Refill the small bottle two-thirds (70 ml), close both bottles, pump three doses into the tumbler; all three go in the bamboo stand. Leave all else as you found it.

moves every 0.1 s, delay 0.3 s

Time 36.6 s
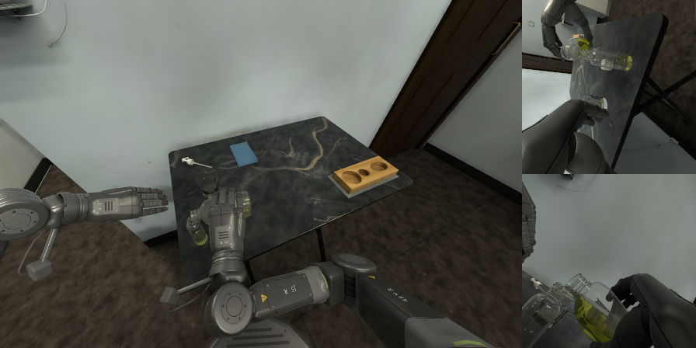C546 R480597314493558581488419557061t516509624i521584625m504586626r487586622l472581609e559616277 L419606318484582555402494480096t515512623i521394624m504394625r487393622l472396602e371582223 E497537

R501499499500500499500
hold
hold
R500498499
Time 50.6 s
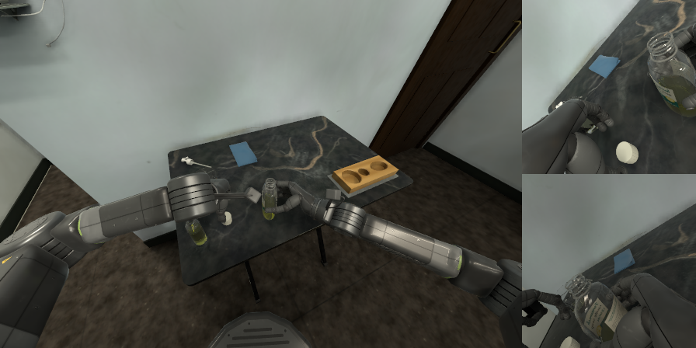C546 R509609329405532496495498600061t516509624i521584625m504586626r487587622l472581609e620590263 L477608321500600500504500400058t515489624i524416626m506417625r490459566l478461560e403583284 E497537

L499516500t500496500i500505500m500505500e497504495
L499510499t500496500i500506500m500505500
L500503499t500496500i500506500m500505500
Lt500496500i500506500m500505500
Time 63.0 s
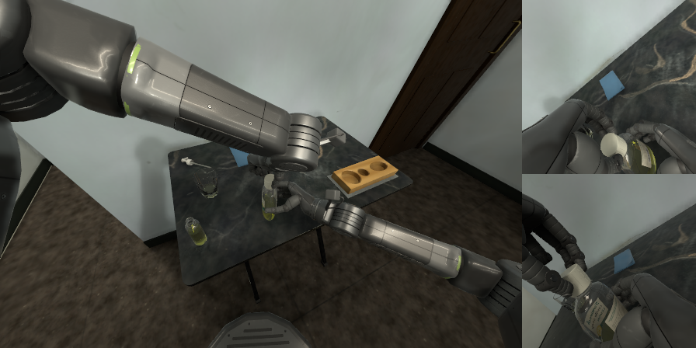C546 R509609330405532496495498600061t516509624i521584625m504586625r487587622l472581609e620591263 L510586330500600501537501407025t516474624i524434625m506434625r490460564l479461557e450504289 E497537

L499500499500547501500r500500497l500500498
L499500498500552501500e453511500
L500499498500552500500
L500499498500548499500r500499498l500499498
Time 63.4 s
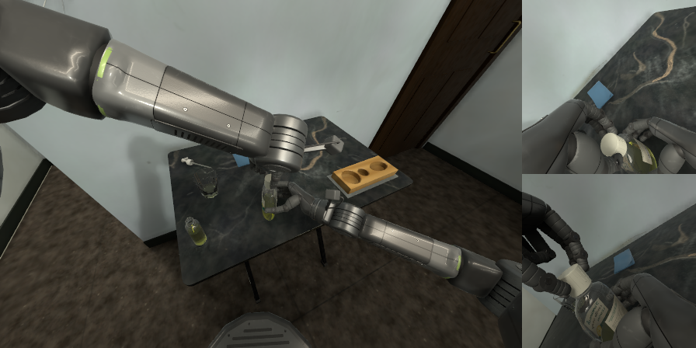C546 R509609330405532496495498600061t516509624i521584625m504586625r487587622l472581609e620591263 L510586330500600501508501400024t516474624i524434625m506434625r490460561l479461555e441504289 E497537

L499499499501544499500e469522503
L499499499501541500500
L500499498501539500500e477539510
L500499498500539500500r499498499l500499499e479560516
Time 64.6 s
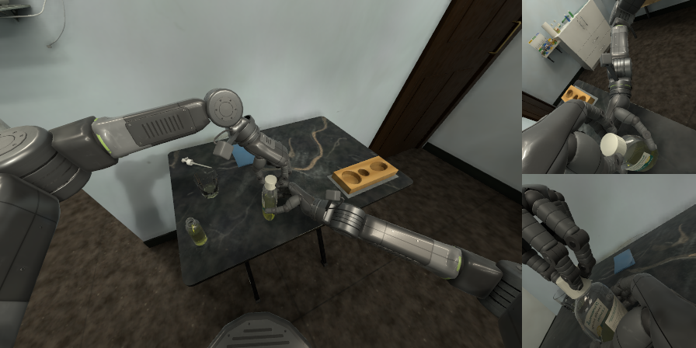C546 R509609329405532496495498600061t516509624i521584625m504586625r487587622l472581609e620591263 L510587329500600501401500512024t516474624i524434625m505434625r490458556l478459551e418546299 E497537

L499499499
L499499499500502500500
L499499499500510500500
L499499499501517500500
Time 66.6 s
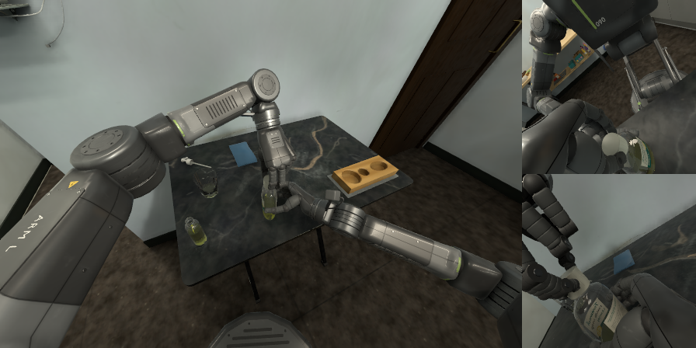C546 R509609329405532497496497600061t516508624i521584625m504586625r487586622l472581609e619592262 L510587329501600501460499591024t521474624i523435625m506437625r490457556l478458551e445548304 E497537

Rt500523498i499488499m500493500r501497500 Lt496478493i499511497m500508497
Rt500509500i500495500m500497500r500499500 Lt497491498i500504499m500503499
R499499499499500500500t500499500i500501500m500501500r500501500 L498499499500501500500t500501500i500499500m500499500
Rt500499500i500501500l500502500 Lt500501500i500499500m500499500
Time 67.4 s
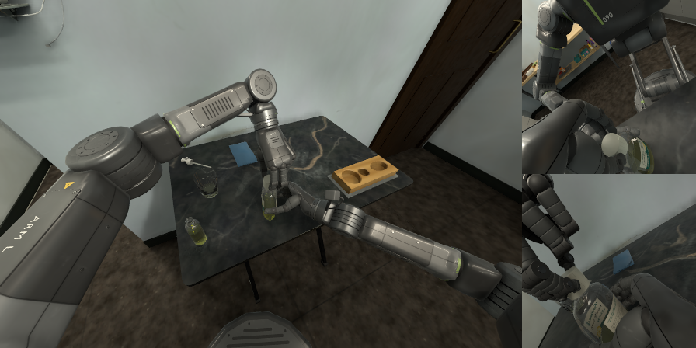C546 R509609329405532497496498600066t516505624i521586625m504587625r487588622l472581609e620592262 L510586329500600501455499589027t520476625i524433625m506435625r490457556l478458551e444548304 E497537

R500498498t499486500i500514500m500514500r500513500l501513496 L497474500500496500500t497513500i500485500m500484500r500503505l500501503
R510497499501500500500t499486499i500514499m500514500l500513495 L486465508500487500500t497512500i500487500m500486500r500502506l500501504e488481498
R523497499502500500500r500508500 L473464517499477501500t498507500r500500504e477480497
R534497494t500497499i500504499l499506497 L462466525498469501500r500500504l501502504e468482495
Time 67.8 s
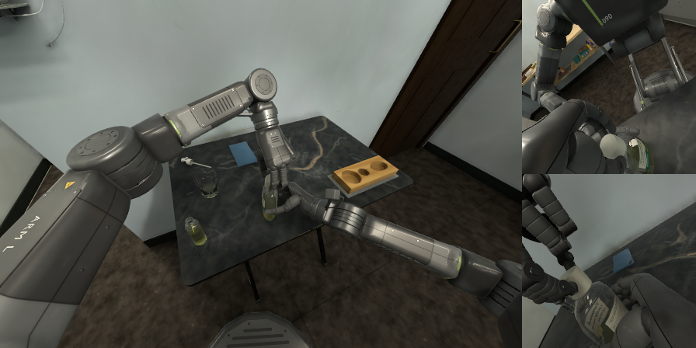C546 R509609329405532496496499600076t516501624i521591625m504593625r487593622l472588609e620591263 L510585329500600500455500590037t519480625i524428625m506428625r490458557l478458552e445548304 E497537

R537497486501500501500r500503500l500504498 L459470527498466501500r500500502e466486494
R535497472501499502500 L457473528498464501500r500500502l501501503e466488493
R530499459501499503500 L457478528498465501500r500500502e468490491
R519498453501499504500 L459483527498468501500e474491492
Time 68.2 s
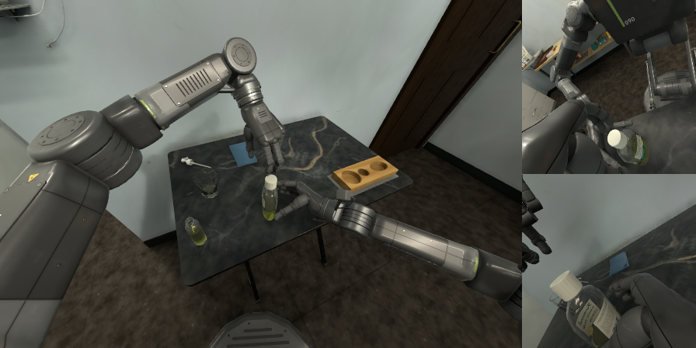C546 R517609329405532497496497600096t515487623i521605624m504606625r487606622l472601604e625585259 L501572335499600499434500575062t516492625i524415625m506415625r490459563l478460556e437541303 E497537

R508499454501500504500 L462488525498472501500l500500501
R496497457501500504500 L464491524498474501500
R480497458501499504500 L459493528498471500500
R465496459501499504500e480546465 L454495531498469500500
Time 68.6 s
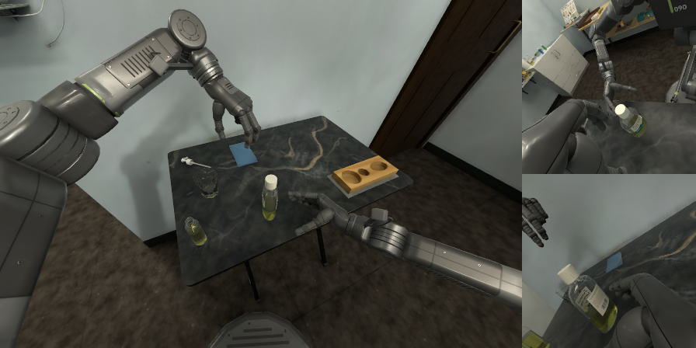C546 R529608315404529497495496600096t515488623i521606624m504606625r487607622l472604602e634578244 L485563346499600495407501536062t515492625i524415625m506414625r490460566l479461559e424536299 E497537

R454495464e467561467 L451500532498468500500
R450494469501500502500 L452505531498467500500
R447494476501500503500 L453512531498467500500
R445494482501500503500 L455518530498467499500
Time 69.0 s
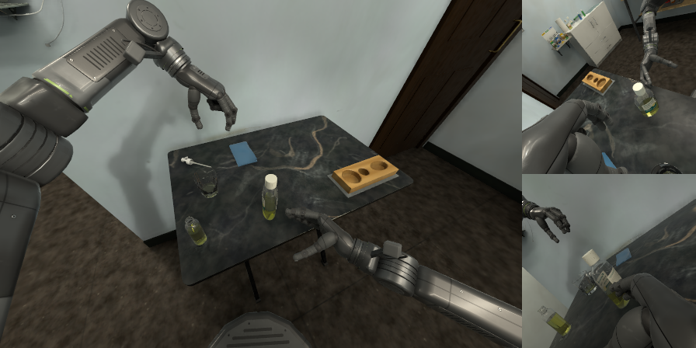C546 R523607299403524497495494600096t515488623i521606624m504606625r487607622l472604602e631589229 L469561358501600492400501497062t515492625i524415625m506414625r490460566l478461560e417535297 E497537

R444495492501499503500 L457524529498468499500e484509492
R444495503502499503500 L459530527499468499500e483511494
R448497518501499504500 L462534525499469499500e484513494
R454498530501500504500 L466537523499471498500e487516495
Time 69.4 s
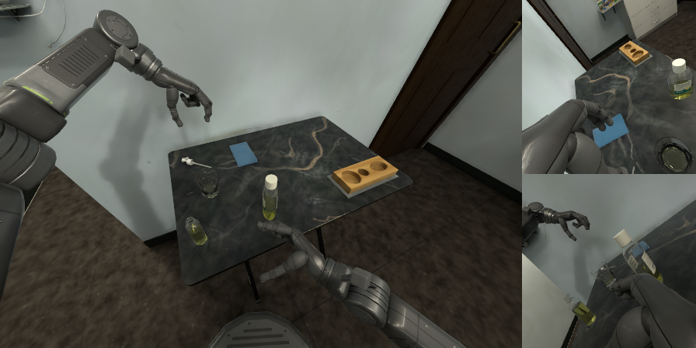C546 R502605290402520497496493600096t515488623i521606624m504606625r487607622l472604602e611614219 L452565371506599490411500454062t515492625i524415625m506414625r490460566l478461560e411537295 E497537

R459502537501500504500 L468539522499472498500
R463506536501500503500 L470537520499473499500
R472512524501500502500 L475530516500478499500
R481515511 L483520511500484500500
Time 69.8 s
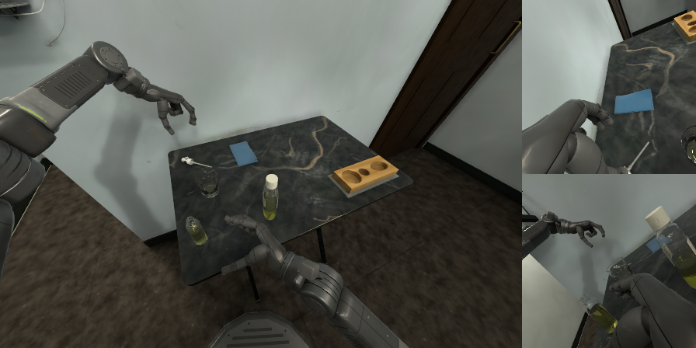C546 R482603295401515497495491599096t515488623i521606624m504606625r487607622l472604602e587628226 L437578381512599491438500421062t515492625i524415625m506414625r490460566l478461560e406541292 E497537

R492511503 L492509505500491500500
R498505500 L499502501
hold
L501499499
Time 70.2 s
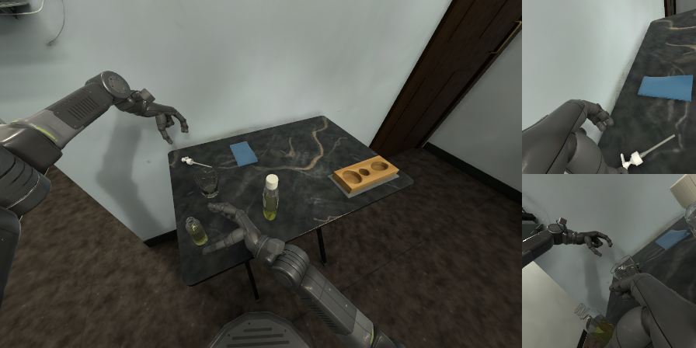C546 R470607305401512496495489599096t515488623i521606624m504606625r487607622l472604602e576631235 L427591388517598494465500406062t515492625i524415625m506414625r490460566l478461560e404547291 E497537

hold
Lt500501500i500499500m500502500
Lt500505500i498493501m500513496
Lt500513500i495486500m499530480
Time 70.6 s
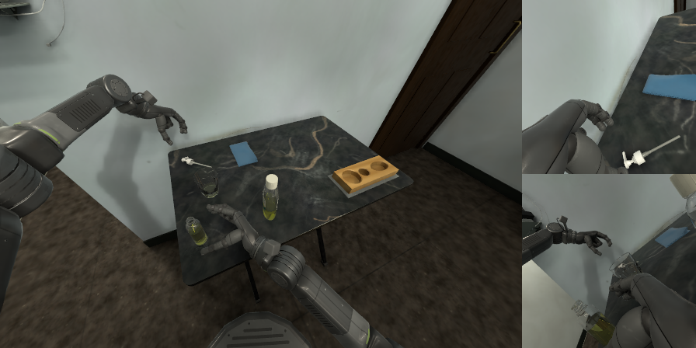C546 R469609306401512497495489599096t515488623i521606624m504606625r487607622l472604602e575631236 L426592389517598494468500405062t515492625i524415625m506414625r490460566l478461560e404547292 E497537

Lt500517499i494483499m500536462
Lt500515498i494487497m501527460
Lm501513473
Lt500504499
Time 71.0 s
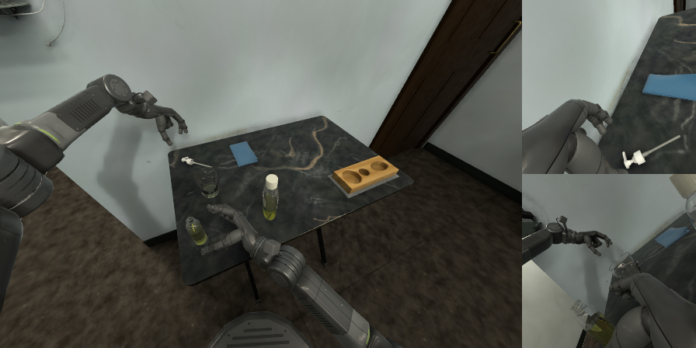C546 R469609306401512497495489599096t515488623i521606624m504606625r487607622l472604602e575631235 L426592389517598494468500405064t515497625i522407626m505429619r490460566l478461560e404547292 E497537

Li499497499m500502493
Lm500500495
hold
hold
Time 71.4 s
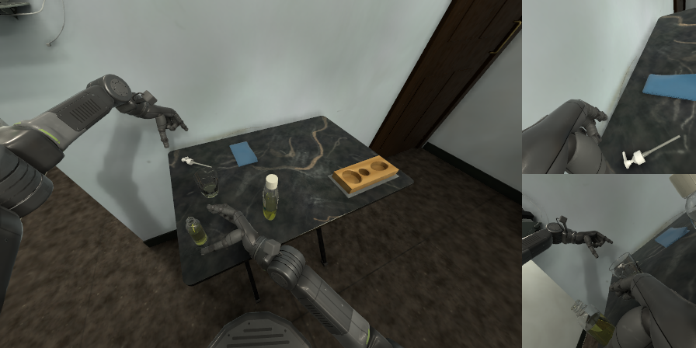C546 R469609306401512497495489599096t515488623i521606624m504606625r487607622l472604602e575631235 L426592389517598494468500405069t515512623i516398625m506456579r490460566l478461560e404547292 E497537

R491500499t500509502i500497501m500496500r500496500l500497502 L501499499t500492501i500504501
R480502499t500510502i500495501m500495500r500495500 L501500499t500486502i500510502
R472503499t500509501l500497502 L501501499t500485501i500511501
R471503500500501500500t500505500i500494500m500495500r500496500l500496502 L501501499t500488500i500513500
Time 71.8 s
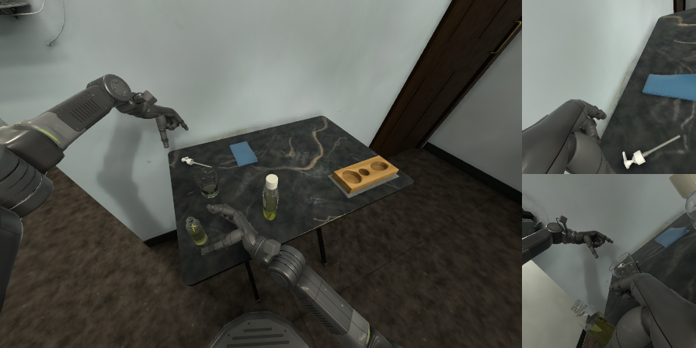C546 R469609306401512497495489599096t515488623i521606624m504606625r487607622l472604602e575631235 L426592389517598494468500405072t515512623i515394624m506456575r490460566l478461560e404547292 E497537

R472502499t500504500i500495500m500495500r500496500 L502500499t500490500i500511500
R473501498t500505500i500495500m500495500r500496500l500497502 L502500499t500494500i500512500
R476500498t500505500i500495500m500495500r500496500 L502500499t500493500i500506500
R480499499t500505500i500495500m500495500r500496500l500498501 L502501499i500505500
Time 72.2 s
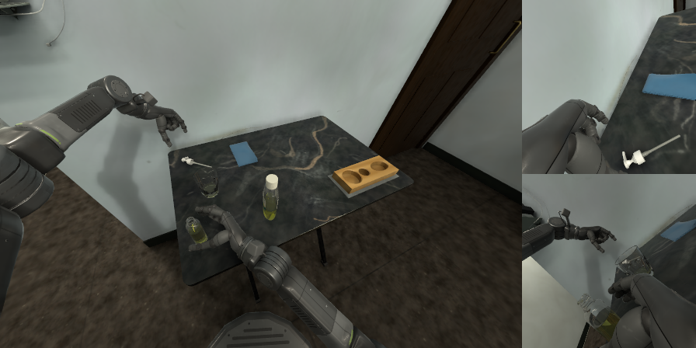C546 R459610306401512497496489599087t515498624i521600625m504601625r487601622l472600604e565633235 L426593389517598494468500405050t515496625i515407625m506456575r490460566l478461560e404548292 E497537

R488499499t500505500i500495500m500495500r500496500l500495502
Rt500505500i500495500m500495500r500496500l500495502 L502501499t500495500i500508500m500500499r500500499l501500499
Rt500504500i500495500m500495500r500496500 Lt499500500i500501500r500501500l501500500
Rt500504500i500495500m500495500r500496500l500496501 L501501499t500496500i500505500r500500499
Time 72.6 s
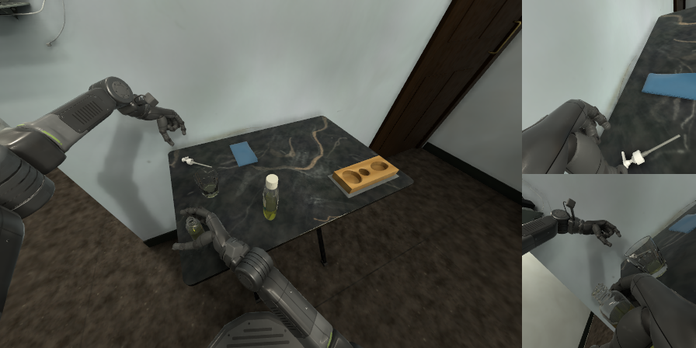C546 R449611306401512497496489599075t515504624i521593625m504595625r487596622l472596607e555633234 L426593389517598494468500405036t515488625i515418625m506456575r490460566l478461560e405548292 E497537

Rt500504500i500495500m500495500r500496500l500493501 L501501499t500501500i500497500r500500501
Rt500504500i500495500m500495500r500496500 L501502499m500500501
Rt500504500i500495500m500495500r500496500l500494500 L502501499t500502500
Rt500503500i500495500m500495500r500496500l500495500 L502501499
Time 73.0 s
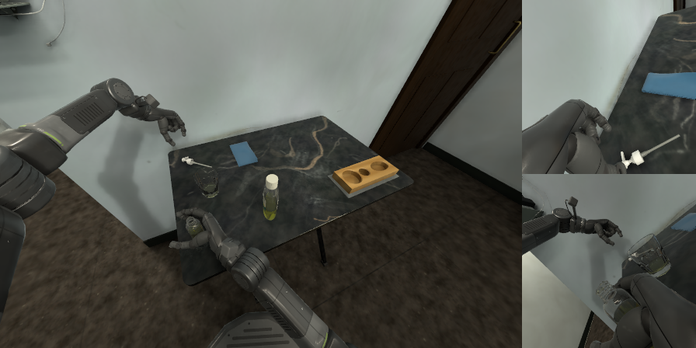C546 R448611306401512497496489599064t515509624i521587625m504588625r487591622l472591609e553633234 L426594389517598494468500405031t515486625i515422625m506456574r490460566l479461559e405549292 E497537

Rt500503500i500495500m500495500r500495500l500495500 L502501499
Rt500503500i500495500m500495500r500495500l500495500 L501502499
Rt500504500i500495500m500495500r500495500l500495500 L501502499
Rt500504500i500495500m500495500r500495500l500495500
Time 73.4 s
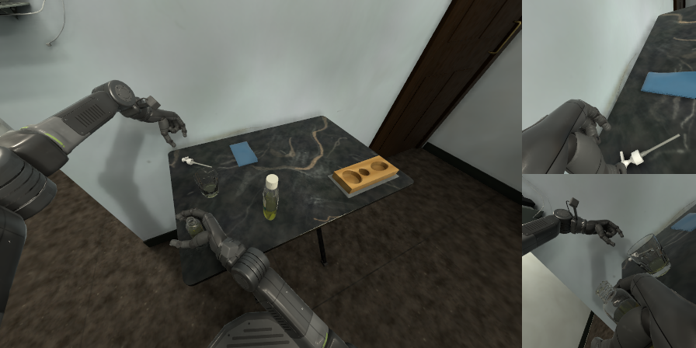C546 R448611306401512497496489599053t515513624i521581625m504582625r487586622l472582609e553633234 L427595389517598494468500405033t515486625i515420625m506456575r490460566l479461560e405549292 E497537

Rt500504500i500495500m500495500r500495500l500495500 L502501499
Rt500504500i500495500m500495500r500495500l500495500 L502501498
Rt500504500i500495500m500495500r500495500l500495500
Rt500504500i500495500m500495500r500494500l500495500 L500500499
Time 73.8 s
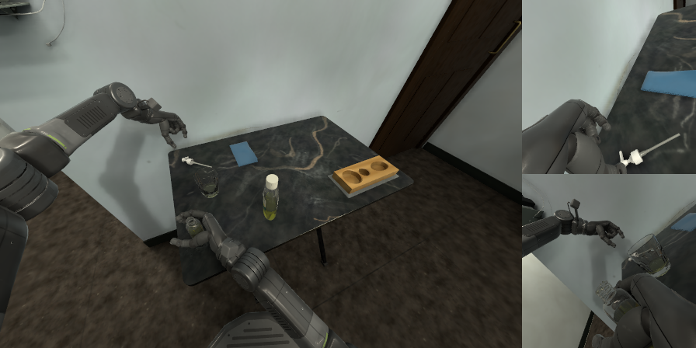C546 R448611306401512497496489599043t515517624i521574625m504576625r487580622l472576609e553633234 L427597389517598494468500405033t515486625i515420625m506456575r490460566l479461560e405550292 E497537

Rt500504500i500495500m500495500r500494500l500495500 L501500499
Rt500504500i500495500m500495500r500494500l500495500 L501501499
Rt500505500i500495500m500495500r500494500l500495500
Rt500505500i500495500m500495500r500494500l500495500 L501500499
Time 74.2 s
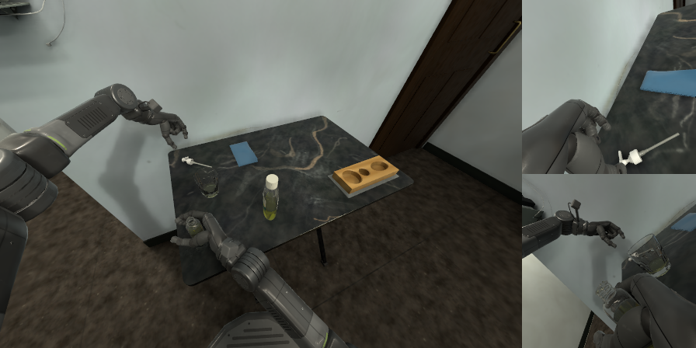C546 R448611306401512497496489599033t515521624i521568625m504570625r487574622l472570609e553633234 L427597389517598494468500405033t515486625i515420625m506456575r490460566l479461560e404550292 E497537

Rt500505500i500495500m500495500r500494500l500495500
Rt500505500i500495500m500495500r500494500l500495500 L502500499
Rt500505500i500495500m500495500r500494500l500495500 L501500499501501501500
Rt500505500i500495500m500495500r500494500l500494500 L501500499
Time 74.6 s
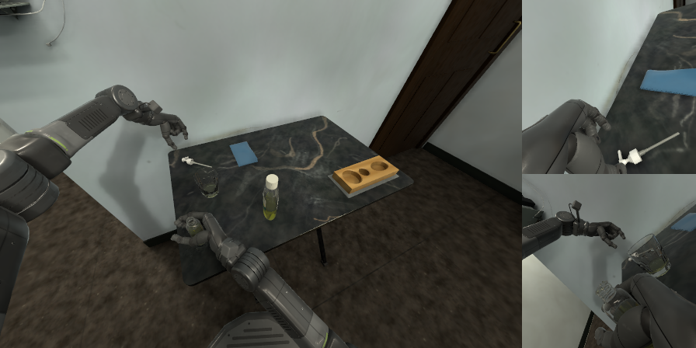C546 R448611306401512497496489599021t515527625i521562625m504564625r488566622l472564609e553633234 L427598389517598494468500405033t515486625i515420625m506456575r490460566l479461560e404551292 E497537

Rt500505500i500494500m500495500r500494500l501494500 L501500499
Rt500505500i500494500m500494500r500494500
Rt499505500m500494500r500494500
Rt500507498i500496498m500499499r500493499l500497500
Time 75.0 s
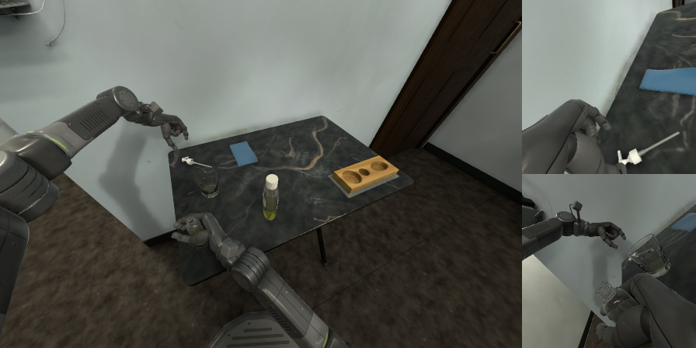C546 R448611306401512497496489599010t515532625i521556626m504558626r487559622l472557609e553633234 L427599389516599495467500406033t515486625i515420625m506456575r490460566l479461560e404551292 E497537

Rt502519492i499489494m500497497
Rt504530486i498484492m500495496
Rt504528486i498485493r500499500l501497499
Rt504524488i500484492
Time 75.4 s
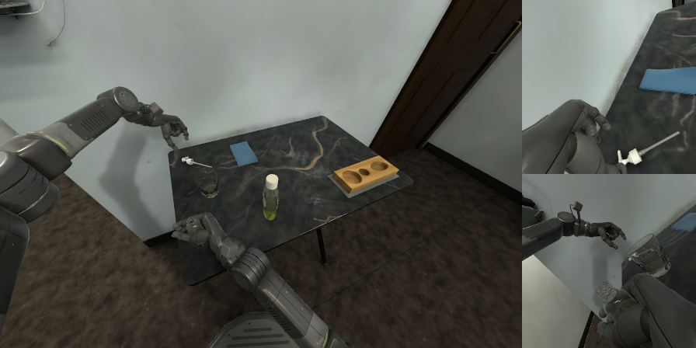C546 R448611306401512497496489599002t515535625i521553626m504552625r487552622l473553609e553633234 L427599389516599495467500406033t515486625i515420625m506456575r490460566l479461560e404551292 E497537

Rt505523489i501481491m501496498r500499500l501497499
Rm501495498 L502498499
hold
Rr500499500
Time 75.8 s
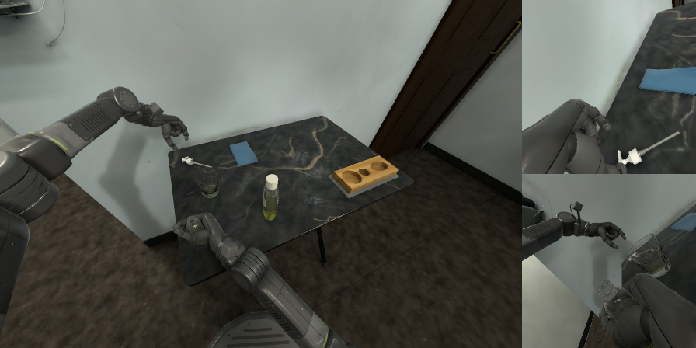C546 R448611306401512497496489599000t515544621i522550625m504550623r487549621l472551609e553633234 L427599389516599495467500406033t515486625i515420625m506456575r490460566l479461560e404551292 E497537

Rt505523489
hold
Ri499481491
L502504498t500494500i499505500
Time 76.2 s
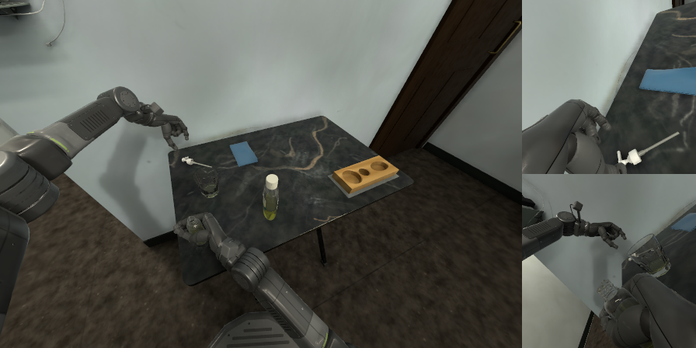C546 R448611306401512497496489599000t514544622i520550625m505549623r487548621l472550609e553633234 L427599389516599495467500406033t515486625i515420625m506456575r490460566l479461560e404551292 E497537

Rl501498499 L503516498
L503526497499499500500i500505500e501511500
L503530497t500496500i500505500e502513501
Rl500499500 L504529498t500496500i500505500e503513501
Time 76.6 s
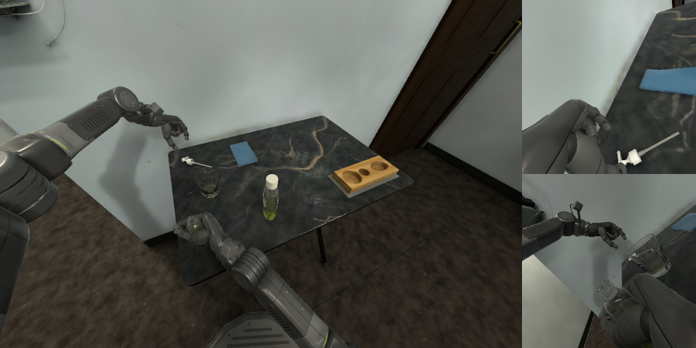C546 R448611306401512497496489599000t514544622i520550625m505549623r487547621l472550609e553633234 L427599389516599495467501406032t515486625i515421625m506456575r490460566l479461560e404551292 E497537

L505529498t500496500i500505500
L505526498t500495500i500505500
L504523497t500495500i500505500
L503517497t500495500i500506500
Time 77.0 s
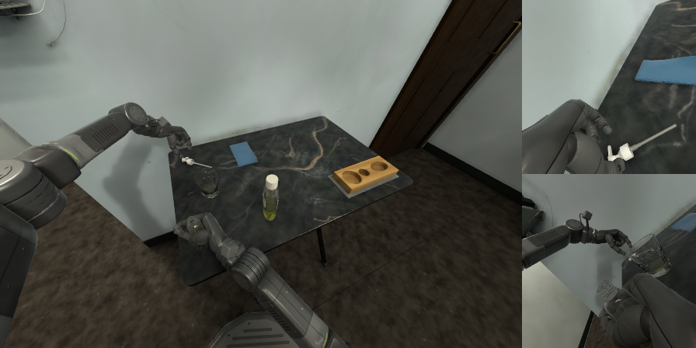C546 R448611306401512497496489599000t514543622i520550625m505549623r487547621l472549608e553633234 L428611388516598494468500405023t515479625i515427625m506456575r490460566l479461560e405556292 E497537

Rt506523490l501498499 L502508498t500495500i500506500
L502501499t500495500i500506500
Lt500495500i501506500
Rt505523489i499481491l500499500 Lt500496499i500505499m500500499r500500499
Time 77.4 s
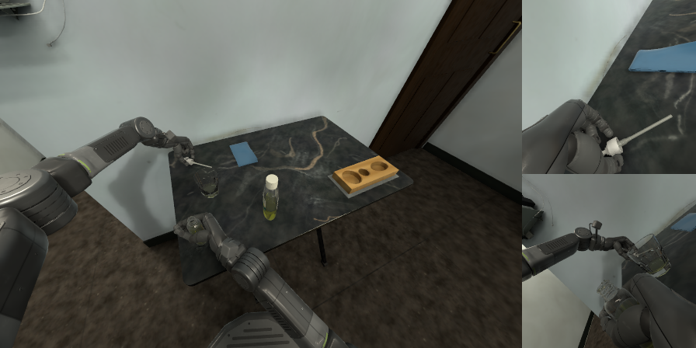C546 R448611306401512497496489599000t514543622i520550625m505549623r487547621l472549609e553633234 L430621388516598494468500405014t515474625i515433626m506456575r490460566l479461560e406561292 E497537

Rt505524489m500495498 Lt501489496i502511496m500500497r500500497l500500498
Lt502483494i503516494l500500497
Ri499480490 Lt502482494i503516494m500500497r500500497
Lt502482495i502516495m500500497r500500497l501500497
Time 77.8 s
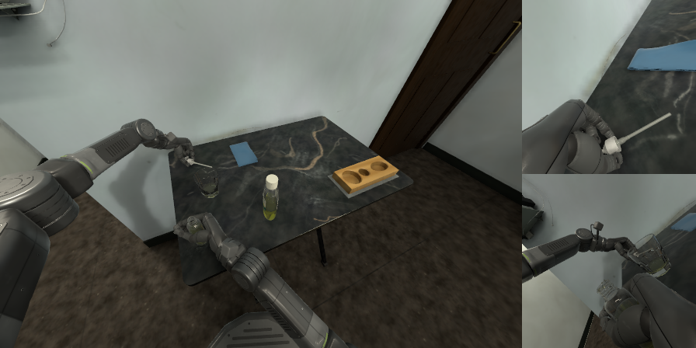C546 R448611306401512497496489599000t515543622i520550625m505549623r487547621l472548608e553633234 L430621388516599494468500405010t515472625i515436626m506456574r490460566l479461560e406562292 E497537

Rl501498499 Lm500500497r500500497
Lm500500497r500500497l501499498
Re503500504 Li502517494m500500497r500500497l500500498
Re509499512
